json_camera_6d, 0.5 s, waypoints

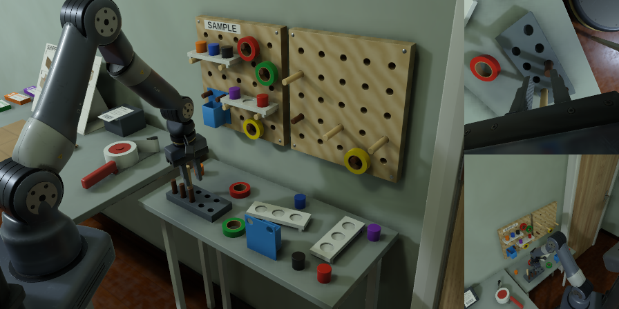R -112 69 1329, 14 85 51, -83 38 -41, 29. Camera 793, -8 -87 -48
{"arm": {"position": [-0.112, 0.069, 1.329], "rotation": [0.544, 0.367, -0.755, -0.828, 0.383, -0.410], "gripper": 0.029}}

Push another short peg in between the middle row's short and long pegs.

{"arm": {"position": [-0.122, 0.076, 1.334], "rotation": [0.534, 0.371, -0.760, -0.842, 0.320, -0.435], "gripper": 0.029}}
